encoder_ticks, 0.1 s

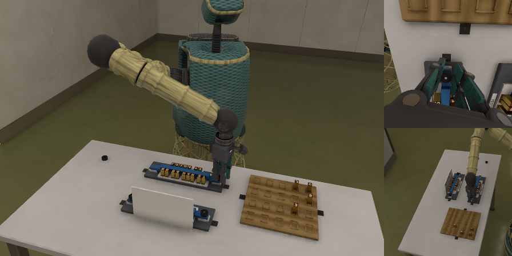R joints 126 27 57 117 114 64 18, 610 -16 934, 0 1 -100, 84 -55 0, 24. Torso joints 543. Base. Camera 1622 -179 1703, -87 4 -49, 3 100 2
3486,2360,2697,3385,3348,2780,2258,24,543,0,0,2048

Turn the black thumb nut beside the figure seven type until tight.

3520,2343,2651,3380,3377,2745,2542,19,543,0,0,2048
